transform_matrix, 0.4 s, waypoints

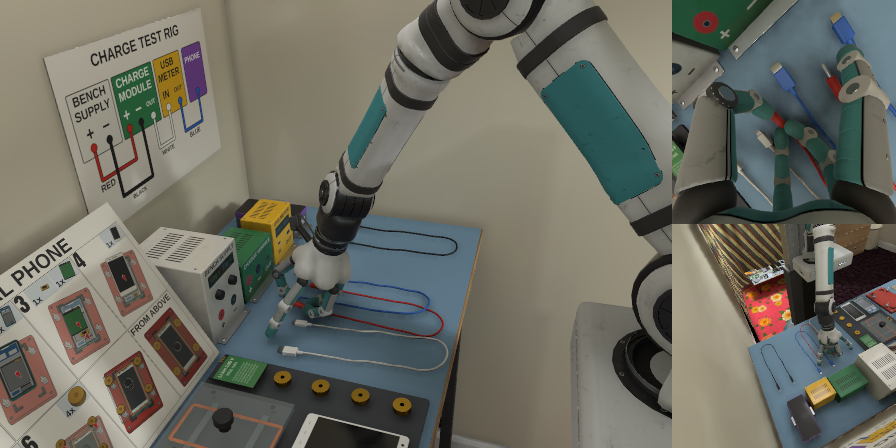R 612 -225 12, 34 -1 -94, -94 1 -34, 16, tips 0 -32 134, 89 -29 145, 8 3 138, -7 4 138, -89 -29 145. Base. Camera 272 520 647, 30 -81 -50, -94 -33 -4
matrix: -0.008 -0.941 0.337 0.612 -1.000 0.006 -0.008 -0.225 0.006 -0.337 -0.941 0.012; gripper: 0.016; thumb: 0.000 -0.032 0.134; index: 0.089 -0.029 0.145; middle: 0.008 0.003 0.138; ring: -0.007 0.004 0.138; little: -0.089 -0.029 0.145
base: 0.000 0.000 0.000

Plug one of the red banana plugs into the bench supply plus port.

matrix: -0.008 -0.941 0.339 0.612 -1.000 0.006 -0.008 -0.225 0.006 -0.339 -0.941 0.012; thumb: 0.000 -0.033 0.134; index: 0.089 -0.029 0.146; middle: 0.008 0.003 0.137; ring: -0.007 0.005 0.137
base: 0.000 -0.001 0.000
